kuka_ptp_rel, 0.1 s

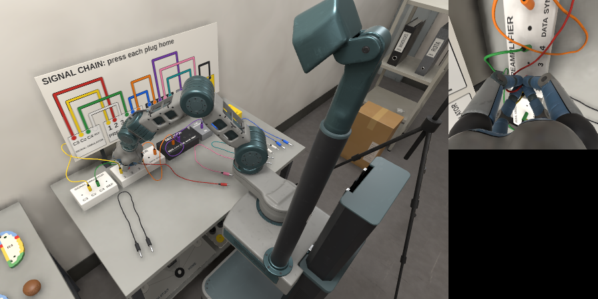R joints 4 -48 35 99 19 28 -102, 641 256 92, 40 0 -91, -64 71 -29, 6, tips 0 -14 158, 11 0 158, 0 11 158, -14 0 158. Torso joints 594. Base. Camera -173 575 965, 48 -54 -70, -71 -70 6

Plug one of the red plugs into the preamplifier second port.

PTP_REL {A1 -0.01, A2 0.10, A3 0.44, A4 -0.09, A5 -0.09, A6 -0.33, A7 0.05}
GRIP(0.0)
SET_thumb({thumb_x 0.0, thumb_y 7.3, thumb_z -2.8})
SET_index({index_x -2.9, index_y 0.0, index_z -4.6})
SET_middle({middle_x 0.0, middle_y -8.0, middle_z -4.8})
SET_ring({ring_x 9.1, ring_y 0.0, ring_z -4.5})
